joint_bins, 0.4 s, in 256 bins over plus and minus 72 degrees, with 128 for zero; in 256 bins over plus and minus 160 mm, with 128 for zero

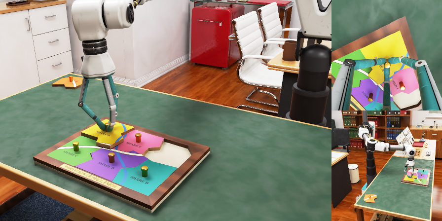R joints 75 55 -82 79 86 -81 -100, 631 -425 38, 1 9 -100, -55 83 7, 6, tips 0 -8 197, 7 5 198, -9 5 198. Torso joints 416. Base. Camera 1287 133 471, -79 -45 -41, -50 87 0

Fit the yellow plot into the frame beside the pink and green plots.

128 126 126 129 123 127 132 100 128 128 128 128 128 128 128 128 128 128 128 128 128
